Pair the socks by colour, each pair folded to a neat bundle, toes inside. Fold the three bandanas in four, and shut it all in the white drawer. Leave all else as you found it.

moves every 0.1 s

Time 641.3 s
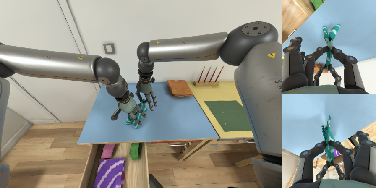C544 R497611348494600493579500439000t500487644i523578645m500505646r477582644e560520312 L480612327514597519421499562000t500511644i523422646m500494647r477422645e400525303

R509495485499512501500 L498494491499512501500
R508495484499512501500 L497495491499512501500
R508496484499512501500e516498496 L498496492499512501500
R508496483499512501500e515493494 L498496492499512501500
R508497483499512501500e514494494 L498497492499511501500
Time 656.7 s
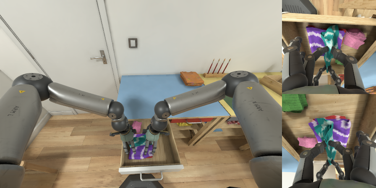C544 R506659309484599507502507400000t500487644i523578645m500505646r477582644e581553315 L478659310515599507497493600000t500510644i523423646m500494647r477422645e402553310

hold
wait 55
R500500497498500500500 L500500496498500500500
R501501494496500500500 L501501494496500499500
R501502491494499500500 L501501492494500499500
R501502489493499500500 L501501489493501500500
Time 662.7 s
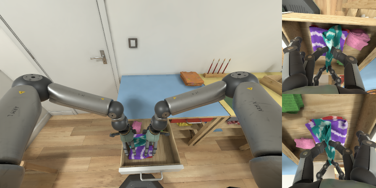C544 R506660307484599502502503400000t500487644i523578645m500505646r477582644e582554314 L478660308516599503497497600000t500510644i523423646m500494647r477422645e401554310

R501502489493500500500 L501502488493501500500
R501503489492500500500e499502501 L501503488492501500500
R501504490492499500500 L501503489492501500500
R501504489492499500500 L501504489492501500500
R501504489492500499500 L501504489492500499500
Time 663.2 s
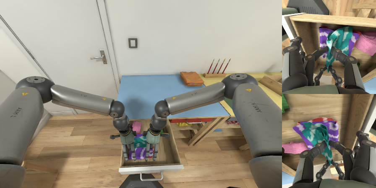C544 R506662301484598486504486401000t500487644i523578645m500505646r477582644e583556314 L479662301516598487499513599000t500510644i523423646m500494647r477422645e402557310

R501504490492500499500 L501504490492500499500
R501504490492499500500 L500504490492501500500
R501505490492499500500 L501505490492501500500
R501505490492499500500 L501505491492501500500
R501505491492499500500 L501505491492501500500
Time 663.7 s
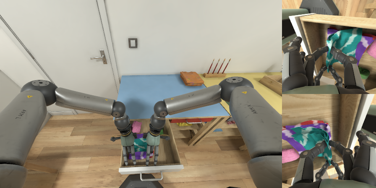C544 R507665295485595471505471404000t500487644i523578645m500505646r477582644e582560314 L479665296516595472500529596000t500510644i523423646m500494647r477422645e403560310

R501506491492500500500 L501506490491501500500
R501507491492500500500 L500506491492501500500
R501507491491499500500 L500506492492500499500
R500506492492499500500 L501507492492500499500
R500505493494500499500 L501506493494501500500
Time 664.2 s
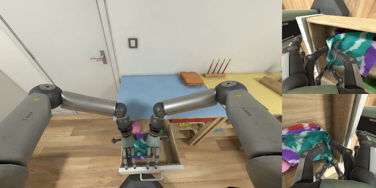C544 R507668291486589456506457410000t500488644i523578645m500505646r477582644e580565314 L479669291517589457501543590000t500510644i523423646m500493647r477422645e404565311

R501504495496500499500 L500503495495501500500
R501502497497500500500 L500501497
hold
hold
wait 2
R499500500
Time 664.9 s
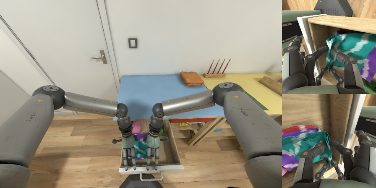C544 R507670289486587452506452412000t500488644i523578645m500505646r477582644e579566315 L480670289517587453502547588000t500510644i523423646m500493647r477422645e406567311

hold
hold
hold
R500499497t500526485i500502499m500461470r500502499 L500500498t500475485i500497499m500540470r500498499
R500499496t500513493i500511495m500480486r500509494 L500500497t500488494i500488493m500522486r500488494
R500499496501500500500t500497499i500518490m500505498r500515490 L500499496t500505500i500484491m500497498r500480488
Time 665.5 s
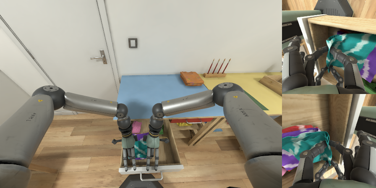C544 R507670289486587452506453412000t500488644i523582643m500505646r477585642e579566315 L480670289517587453502547588000t500510644i523419644m500493647r477419644e406567311

R500499496t500491501i500517489m500515500r500513491 L500499496t500512501i500482488m500487499
R500499496t500489502i500514489m500516501r500512491 L500499496501500501500t500514502i500487491m500485500r500488491
R500499495r500508493 L500499496i500491493m500488501r500492493
R501499495t500496501m500504501 L500499496t500504501i500495495m500496501
R501499496 L499500496
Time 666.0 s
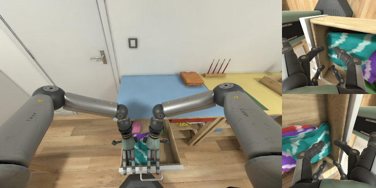C544 R507669287486587453506453412025t500478645i523602630m500521647r477600631e580566314 L480669287516587454502547588026t500522645i523399631m500479647r477399630e405567311

R500499496m500499500r500504496 L499500496t500499500i500498498m500501500
R500499496r500504496 L500499496
Le501497501
Re499497501
hold
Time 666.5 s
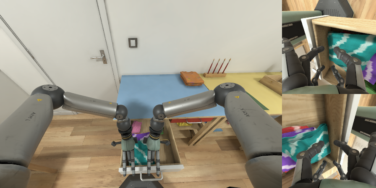C544 R507669286486587453506453412025t500478645i523602629m500520647r477599632e580565314 L479669286516587454502547588024t500522645i523400631m500480647r477398629e405566311

Li500497497
R500498499501500500500 L500499500
R500493501503500500500 L499493501502499500500
R501487504505500500500 L498486503505499501500
R504479505507500500500 L496479505507500501500
